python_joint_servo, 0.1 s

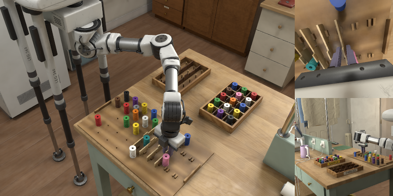R joints -30 100 97 80 78 85 41, 824 -103 937, 0 -1 -100, 100 0 0, 16. Torso joints 641. Base. Camera 1236 -663 1874, -50 53 -69, 73 69 1
arm.servo_j([-0.527, 1.754, 1.687, 1.404, 1.363, 1.487, 0.713])
arm.gripper.move(0.016)
torso.move(0.641)
base.move(0.000, 0.000, 0.000)

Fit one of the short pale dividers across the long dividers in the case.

arm.gripper.move(0.000)
